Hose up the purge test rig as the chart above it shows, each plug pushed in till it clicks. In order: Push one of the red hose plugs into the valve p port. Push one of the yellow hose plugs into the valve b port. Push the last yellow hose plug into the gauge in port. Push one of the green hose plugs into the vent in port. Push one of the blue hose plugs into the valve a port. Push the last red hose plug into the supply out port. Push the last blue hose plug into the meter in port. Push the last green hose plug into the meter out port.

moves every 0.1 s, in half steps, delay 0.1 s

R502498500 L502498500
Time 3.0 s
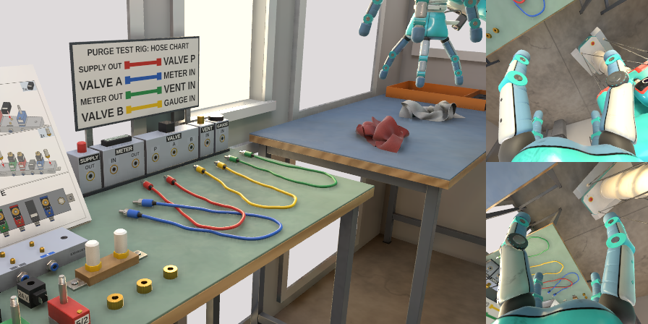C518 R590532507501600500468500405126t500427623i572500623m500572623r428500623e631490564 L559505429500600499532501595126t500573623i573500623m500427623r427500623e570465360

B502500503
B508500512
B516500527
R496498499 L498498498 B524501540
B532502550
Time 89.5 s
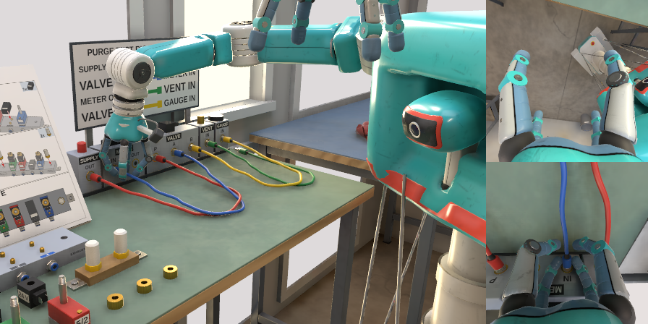C518 R441584495490599507401491488029t500477623i523500623m500519623r479500623e500521540 L520505372500600499468501595126t500573623i573500623m500427623r427500623e570465323

Rt500501500
Rm500506501
hold
Rm500506501
Rm500506501
R498492502t500498499i502500500m500508501r496500500
R506468499498502500500m500508501
R516444502496504501500t500499500m500508501
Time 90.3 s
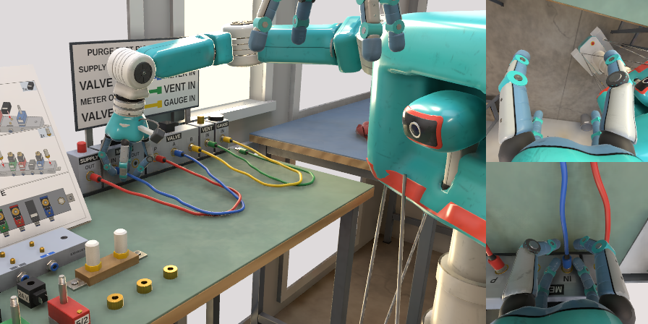C518 R442581495489599507401490489036t500477623i523500623m500526623r475500623e500520541 L520505372501600499468501595126t500573623i573500623m500427623r427500623e570465323

R542450527494506501500m500502500r501500500
R562470554494506501500m500497500
R571486573494504501500m500495500
R571494579492504501500e575456577
R571496579492504501500r501500500e582454572
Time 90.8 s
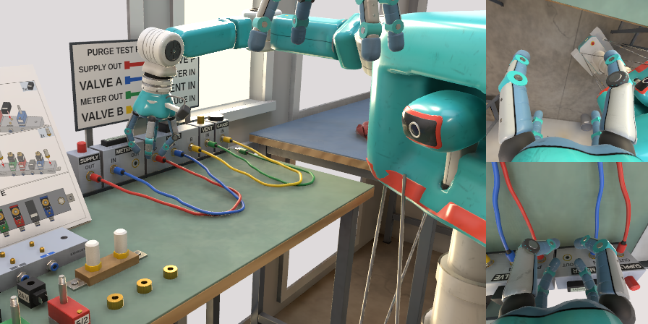C518 R457574509488599502401488494035t500476623i524500623m500525624r476500623e514511559 L520505373501600499468501595126t500573623i573500623m500427623r427500623e570465323

R573496579494504501500e585452561
R571498579494504501500e587444549
R569498579494504501500
R571498577494504501500
R571496577494506501500
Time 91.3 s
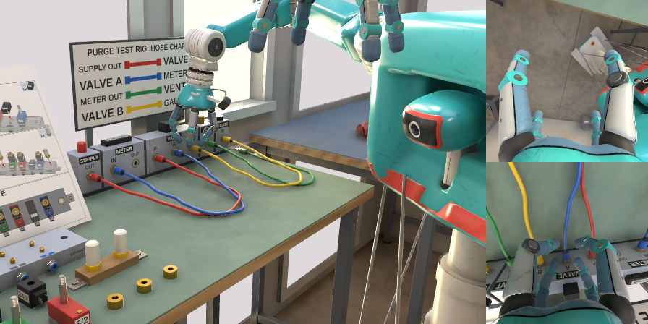C518 R476574530487599496401487499034t500476623i524500623m500524623r476500623e538495571 L520505372501600499468501595126t500573623i573500623m500427623r427500623e570465323

R571498579494506501500
R571498579494504501500
R569498579494504501500
R569498579494504501500
R571498579494504501500
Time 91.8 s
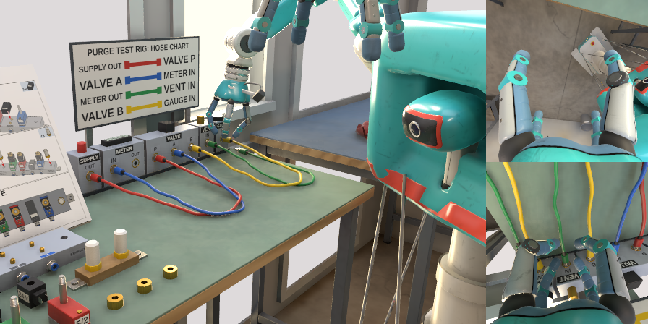C518 R495574552485599491401485504034t500476623i524500623m500524623r476500623e560478570 L520505372501600499468501595126t500573623i573500623m500427623r427500623e570465323

R569504575494504501500
R552526559494504501500
R536548542494504501500
R519552522
R507540507498502500500
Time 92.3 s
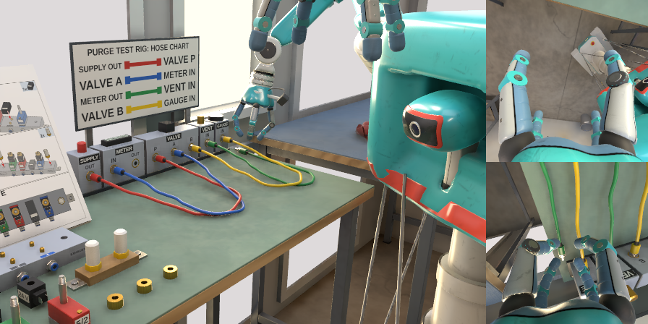C518 R507583565484598487402485509034t500476623i524500623m500524623r476500623e566477570 L520505373500600499468501595126t500573623i573500623m500427623r427500623e570465323

R502520500
R500504500
hold
hold
R500500502
R500506502498502500500
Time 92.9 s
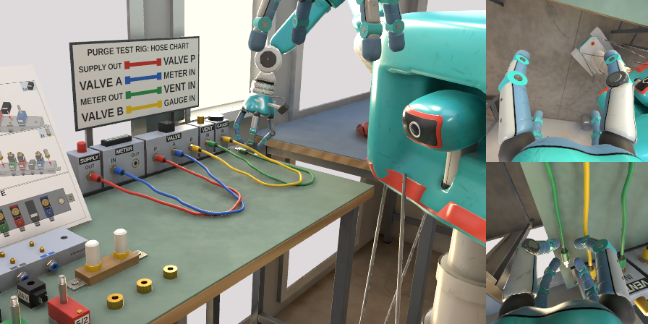C518 R507586565484598486402485509034t500476623i524500623m500524623r476500623e564479570 L520505372500600499468501595126t500573623i573500623m500427623r427500623e570465323

R498508502498504500500
R499508504
R499508504500502500500
R500508500
R500510500
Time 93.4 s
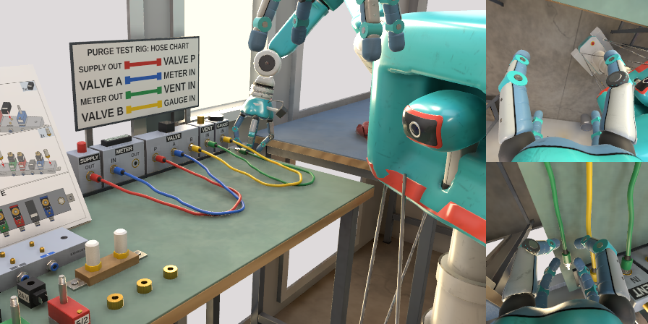C518 R507589566483598486402485512034t500476623i524500623m500524623r476500623e562480571 L520505373500600499468501595126t500573623i573500623m500427623r427500623e570465323

R502510500
R502510500
R502506500
hold
hold
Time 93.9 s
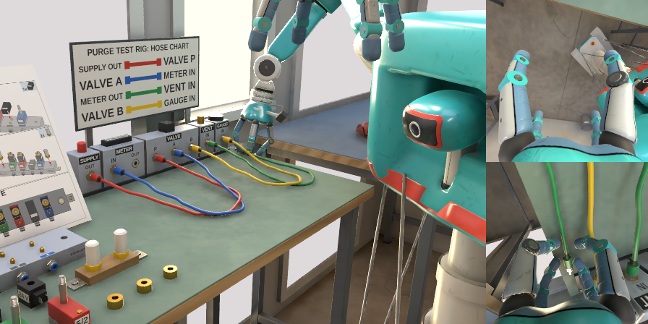C518 R507591566483598486402485512034t500477623i524500623m500524623r476500623e560481571 L520505372500600499468501595126t500573623i573500623m500427623r427500623e570465323

R500502502509502491500m500499500
R500504502516502482500t500505498i493500498m500492497r507500498
R500504502516502482500t500512495i483500493m500482492r517500493
R500502502514502486500t500518491i474500486m500474485r526500486
R502500502t500518491i475500485m500475485r525500485
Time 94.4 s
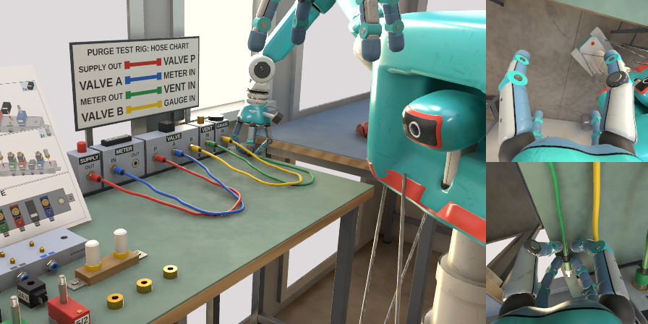C518 R507592567495600497401496512015t500487619i509500617m500515620r484500620e555482571 L520505373500600499468501595126t500573623i573500623m500427623r427500623e570465323

R502498500504500497500i484500490m500476485r524500485
Rt500505498i494500498m500483492r516500492
Rt500503499i497500500m500495499r507500497
Rt500501500i500500501m500498500r504500499
Rt500504499i496500498m500493497r509500496
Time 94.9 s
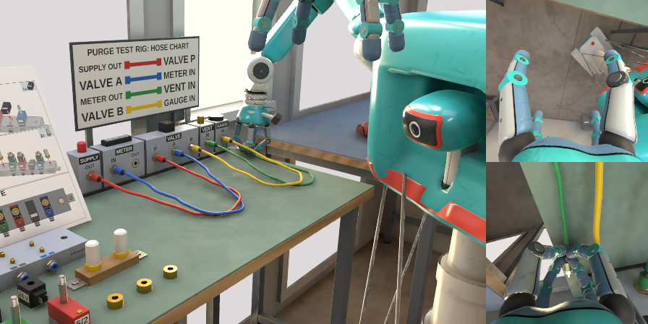C518 R507592567496600499401497512005t500489619i507500617m500508618r489500619e555482571 L520505372500600499468501595126t500573623i573500623m500427623r427500623e570465323

Rt500507497i492500496m500490495r512500493
Rt500509496i489500494m500487493r515500491
Rt500511494i486500491m500483490r519500488
Rt500514492i483500488m500481487r521500486
Rt500514491i482500487m500480486r522500484
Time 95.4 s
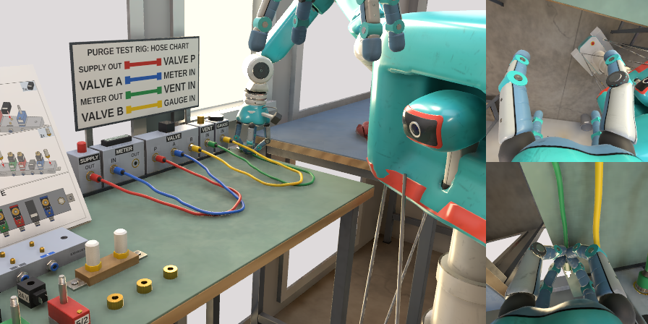C518 R507592567496600499401496512004t500490620i506500618m500507619r490500620e555482571 L520505372500600499468501595126t500573623i573500623m500427623r427500623e570465323

R502500502498500498500t500509495i489500493m500487492r515500490
R503500504t500497500i504500501m500502500r501500499
R503500504498500498500t500489503i514500505m500513504r490500503
Rt500487503i517500505m500515504r488500503
Rt500488504m500516505r487500504
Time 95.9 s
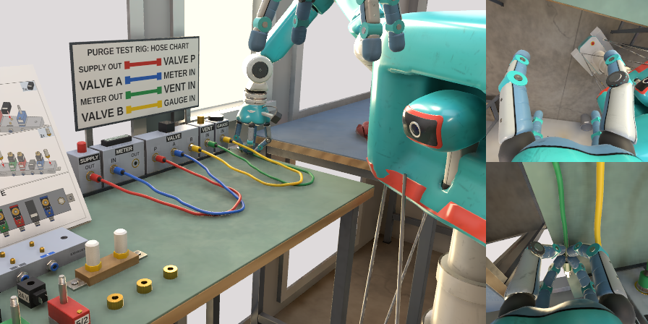C518 R507592567497600497401498512020t500482622i516500622m500515621r484500622e555482571 L520505372500600499468501595126t500573623i573500623m500427623r427500623e570465323

Rt500496501i507500501m500508502r494500501
R500500502502500498500i502500501m500502501
R501502504503502495500m500499500
hold
hold
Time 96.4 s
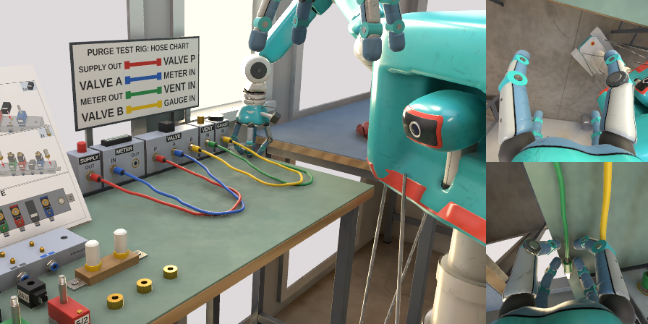C518 R507592567499600499401500513031t500478623i522500623m500522623r478500623e554483571 L520505372500600499468501595126t500573623i573500623m500427623r427500623e570465323

R499498504502500500500t500498501i501500500
R495498509
R491498511502498500500t500499500
R491498509
R495498507
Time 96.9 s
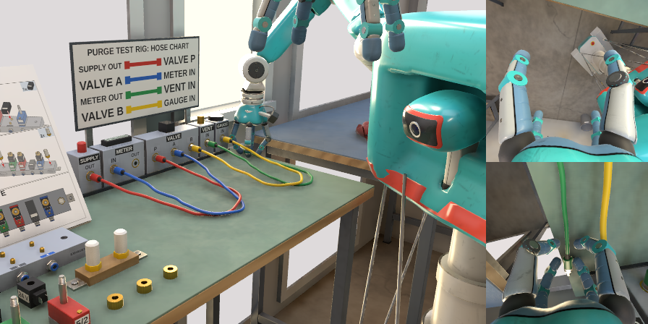C518 R506592569500600500401500512032t500477623i523500623m500522623r478500623e554484571 L520505372500600499468501595126t500573623i573500623m500427623r427500623e570465323

Rt500501500
hold
Rt500504500i495500500m500495500r503500500
Rt500511500i489500500r510500500
Rt500505500m500494500
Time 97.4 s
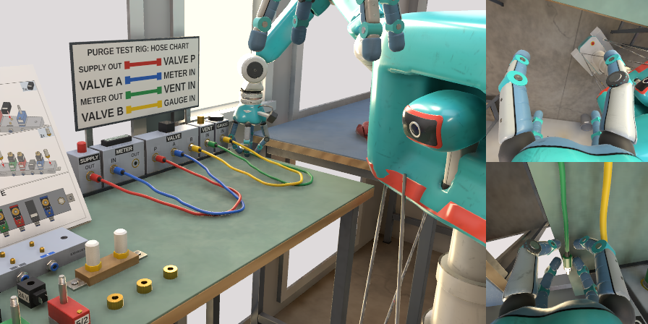C518 R506592569500600500401500512025t500481623i519500624m500519624r480500623e554484571 L520505372500600499468501595126t500573623i573500623m500427623r427500623e570465323

Rt500505500i494500500m500494500r505500500
Rt500504498i494500497m500493497r506500497
Rt500514493i482500489m500479489r519500489
Rt500520488i472500481m500469480r530500480
Rt500520487i472500479m500468477r532500477
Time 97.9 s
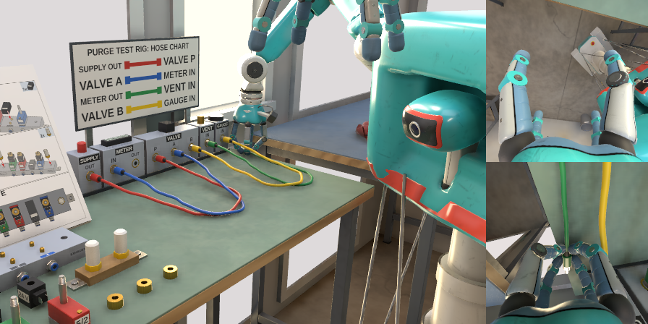C518 R506592570500600500401500512013t500490621i510500621m500516623r484500623e554484571 L520505373500600499468501595126t500573623i573500623m500427623r427500623e570465323

Rt500518488i474500480m500469478r531500478
Ri475500481
hold
hold
hold
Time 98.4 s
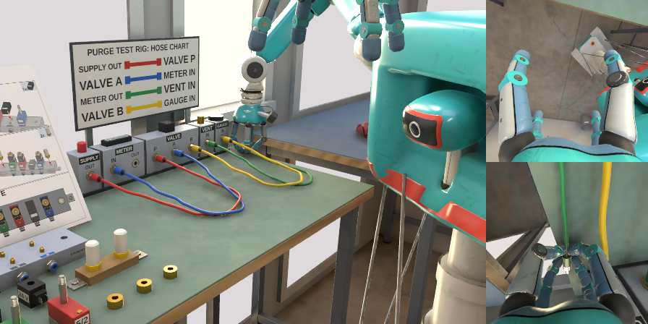C518 R506592570500600500401500512012t500490621i509500621m500515623r485500623e554484571 L520505373500600499468501595126t500573623i573500623m500427623r427500623e570465323

hold
hold
hold
hold
hold
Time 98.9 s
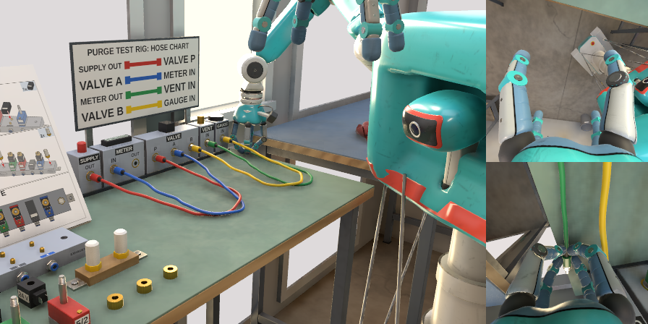C518 R506592570500600500401500512012t500490621i509500621m500515623r485500623e554484571 L520505373500600499468501595126t500573623i573500623m500427623r427500623e570465323

hold
hold
hold
hold
hold
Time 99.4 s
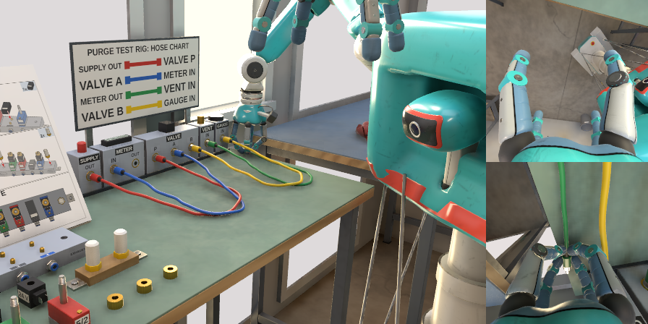C518 R506592570500600500401500512012t500490621i509500621m500515623r485500623e554484571 L520505373500600499468501595126t500573623i573500623m500427623r427500623e570465323

hold
hold
hold
R502468500502498500500
R504436497502496500500
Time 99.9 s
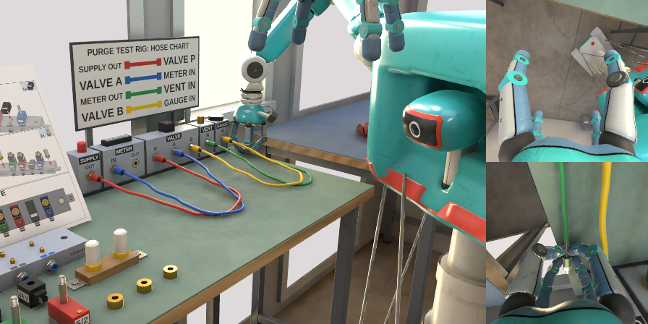C518 R506590570500600501401500511012t500490621i509500621m500515623r485500623e555482571 L520505373500600499468501595126t500573623i573500623m500427623r427500623e570465323

R505414495e549464489
R505406493500496500500
R498402488500494500500
R493406475500494500500
R477424453500494502500
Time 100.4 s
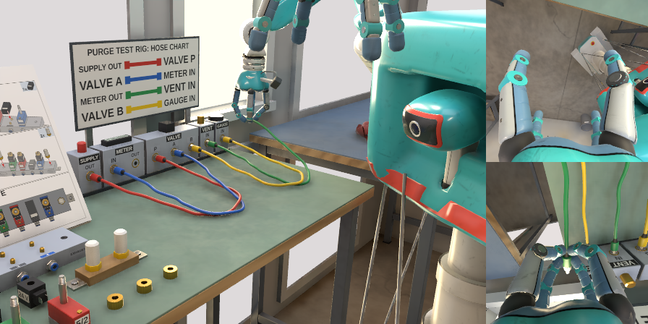C518 R505566566499600501400499507012t500490621i509500621m500515623r485500623e567474567 L520505373500600499468501595126t500573623i573500623m500427623r427500623e570465323

R460446431500494502500
R450472418500496500500
R446490413500496500500
R445496409500494502500
R447498408
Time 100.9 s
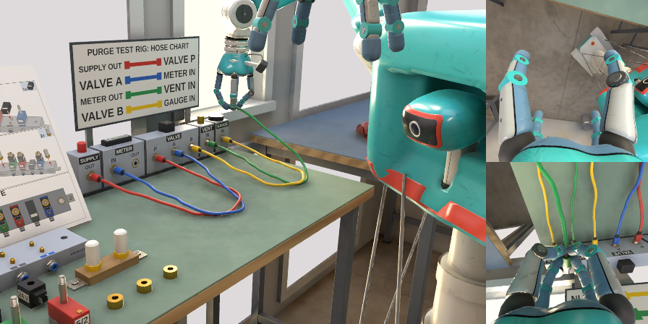C518 R492559545498600502400498502012t500490621i509500621m500515623r485500623e556479570 L520505373500600499468501595126t500573623i573500623m500427623r427500623e570465323

R445498409500496502500
R443498409500496502500
R445498411500496502500
R447496410500494502500
R445496411e402570461
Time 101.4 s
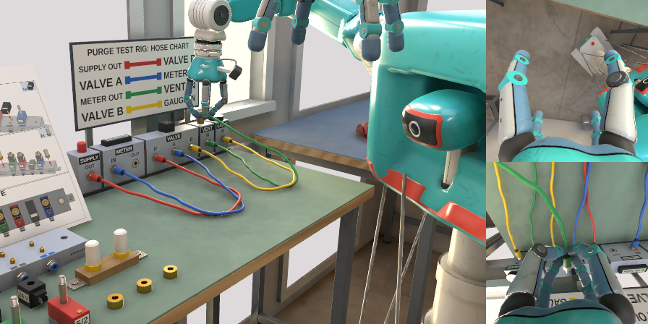C518 R477559520497600503400497497011t500490621i509500621m500515623r485500623e531499569 L520505373500600499468501595126t500573623i573500623m500427623r427500623e570465323

R445500411500496502500e404558446
R445510421502494502500
R447522435502494502500
R454538458500496502500
R461550479500496502500
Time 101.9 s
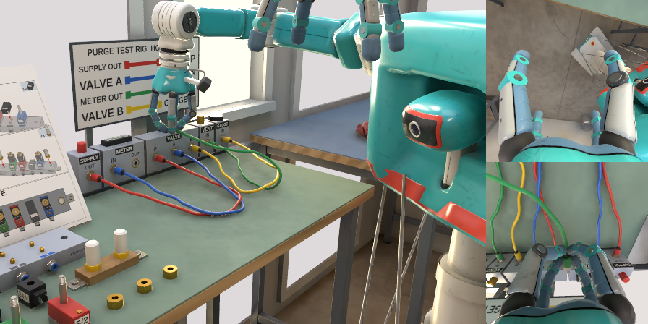C518 R462564501496600504400497493011t500491621i509500621m500515623r485500623e510513555 L520505372500600499468501595126t500573623i573500623m500427623r427500623e570465323

R469558498500496502500r530500479
R477556509500496502500
R480554515
R482552517500496502500
R486544514
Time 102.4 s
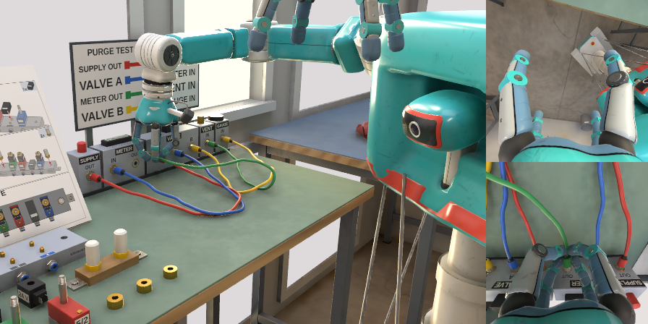C518 R455580502495600504401496489011t500491621i509500621m500515623r485500623e508521552 L520505372500600499468501595126t500573623i573500623m500427623r427500623e570465323

R489530510
R495514507
R500502502500500500500
hold
hold
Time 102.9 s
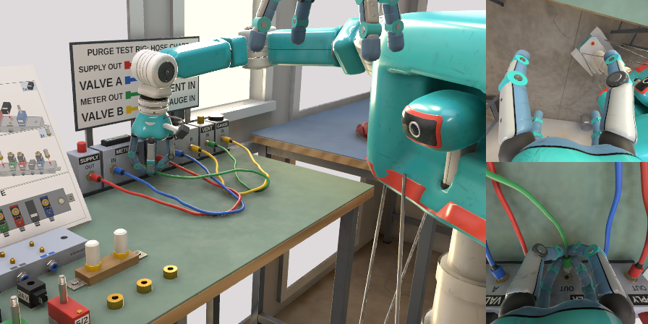C518 R454585504495600505401495488011t500491621i509500621m500515623r485500623e508523552 L520505372500600499468501595126t500573623i573500623m500427623r427500623e570465323

hold
hold
hold
hold
hold
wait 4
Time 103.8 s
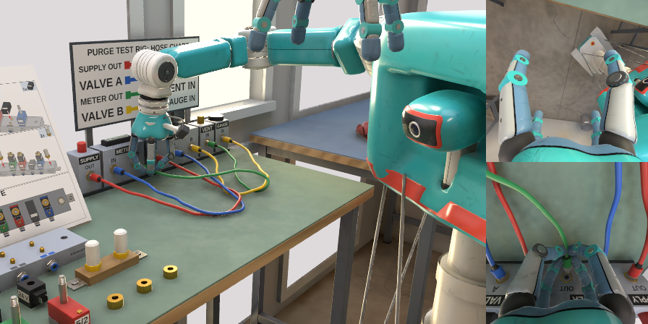C518 R454585504495600505401495488011t500491621i509500621m500515623r485500623e508523552 L520505372500600499468501595126t500573623i573500623m500427623r427500623e570465323

hold
R501492504500502502500
R499490506503504504500
R497490506
R495494507
R493496507
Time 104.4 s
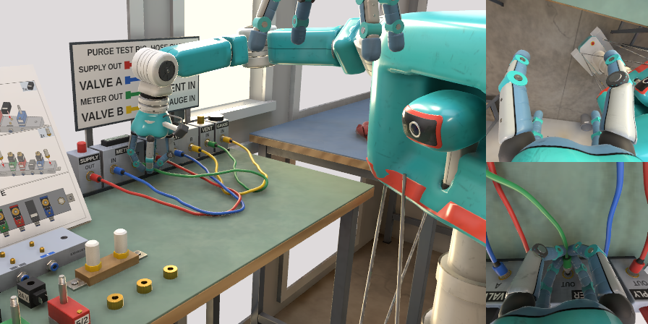C518 R452584505493600506401494490011t500491621i509500621m500515623r485500623e508523552 L520505372500600499468501595126t500573623i573500623m500427623r427500623e570465323

R493496507500500502500
R491494507503500506500
R491496509507500509500
R489496510510502511500
R489496510508502511500
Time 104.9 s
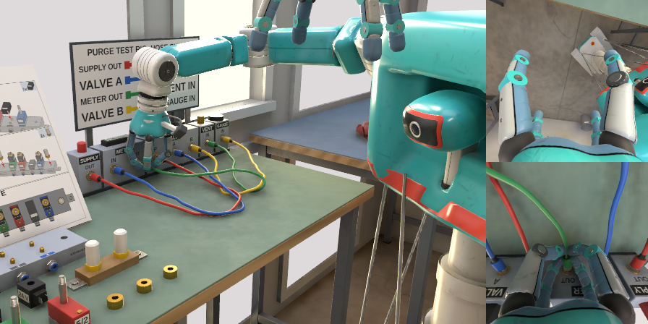C518 R451584506489599510401490490011t500491621i509500621m500515623r485500623e508523552 L520505372500600499468501595126t500573623i573500623m500427623r427500623e570465323

R485496512
R484494516m500470479
R480494519
R478494519
R480494517
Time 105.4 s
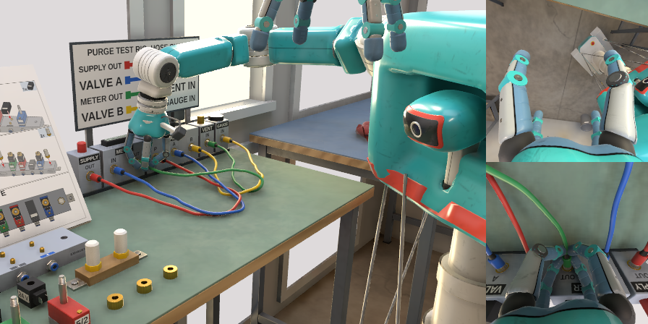C518 R450584507487599510401488489011t500491621i509500621m500515623r485500623e508523552 L520505372500600499468501595126t500573623i573500623m500427623r427500623e570465323

R480490519
hold
R498498502500500502500
hold
R497496505
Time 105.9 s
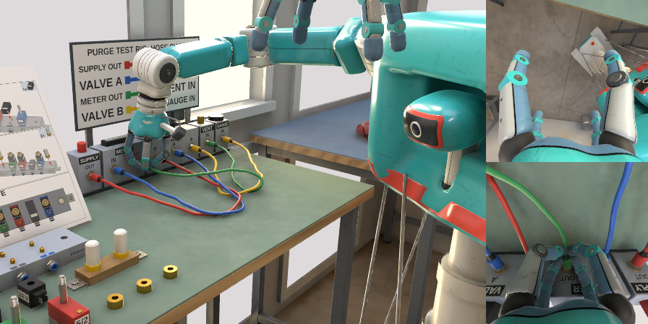C518 R450584507487599510401488489011t500491621i509500621m500515623r485500623e508523552 L520505373500600499468501595126t500573623i573500623m500427623r427500623e570465323

hold
hold
hold
R500494502503502504500
R504496499i476500482
Rt500511493i483500488m500477486r523500486
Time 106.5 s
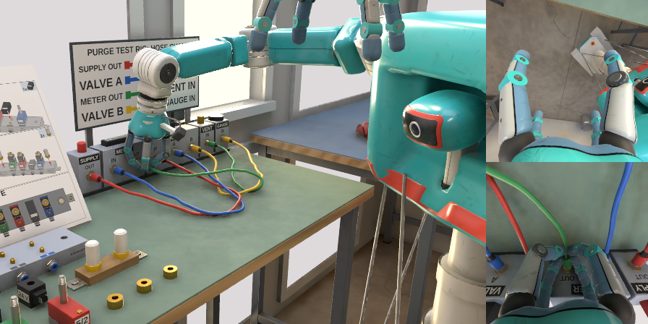C518 R450584507486598511401487490011t500491621i509500621m500515623r485500623e508523552 L520505372500600499468501595126t500573623i573500623m500427623r427500623e570465323

Rt500498499i499500498m500493496r507500496
Rt500489502i511500502m500505500r495500500
Rt500488502i513500502m500506500r494500500
Rt500489502i512500502m500506500r494500500
Rt500495501i506500501
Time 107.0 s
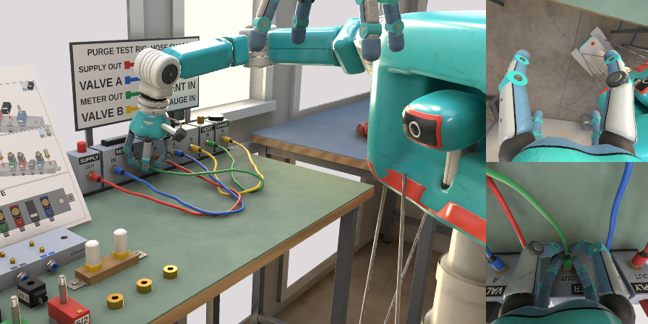C518 R450584507486598511401487490027t500480623i519500622m500520623r480500623e508523552 L520505372500600499468501595126t500573623i573500623m500427623r427500623e570465323

Rt500499500m500502500r498500500
Rt500501500i499500500r500500501
Rr501500500
Rt500501500
hold
Rm500500501
R502492500t500496500i505500500m500505500r496500500
R509470495t500490500i510500500m500512500r490500500
R518446487m500513500
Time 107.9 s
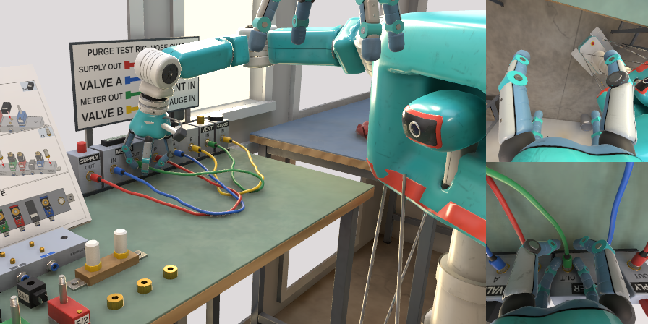C518 R451583507486598512401487490035t500476623i523500623m500524623r477500623e509522552 L520505372500600499468501595126t500573623i573500623m500427623r427500623e570465323

R531432476m500507500
R544428468m500501500
R553432460
R557436456
R553446460
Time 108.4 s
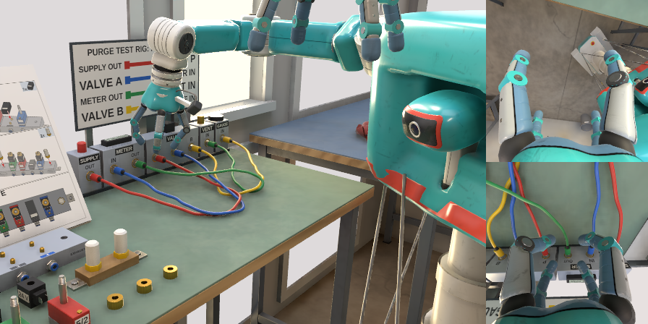C518 R461566498485598512401486490051t500468623i531500623m500532623r468500623e508515553 L520505373500600499468501595126t500573623i573500623m500427623r427500623e570465323

R546454467
R533466477
R522478485
R511488490
R506494497
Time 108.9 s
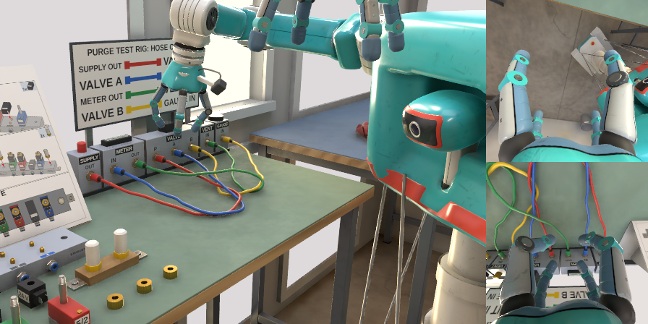C518 R470557492485598512401486490051t500468623i531500623m500532623r468500623e507512551 L520505372500600499468501595126t500573623i573500623m500427623r427500623e570465323

hold
hold
hold
hold
hold
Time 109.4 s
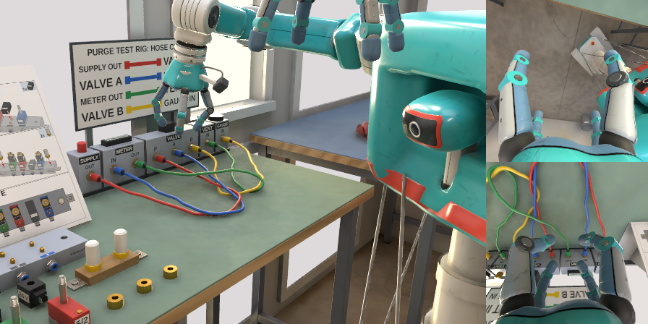C518 R470556491486598512401487490051t500468623i531500623m500532623r468500623e507512551 L520505372500600499468501595126t500573623i573500623m500427623r427500623e570465323

hold
hold
hold
hold
hold
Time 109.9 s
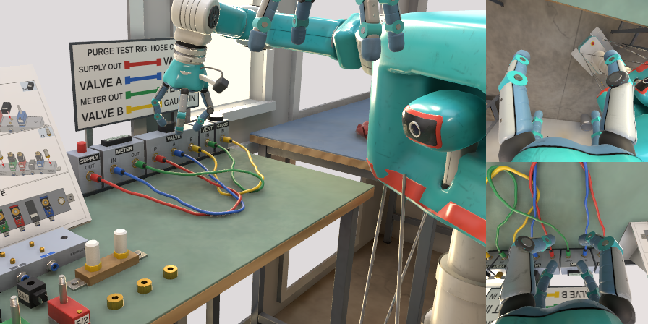C518 R470556492486598512401487490051t500468623i531500623m500532623r468500623e507512551 L520505372500600499468501595126t500573623i573500623m500427623r427500623e570465323

done
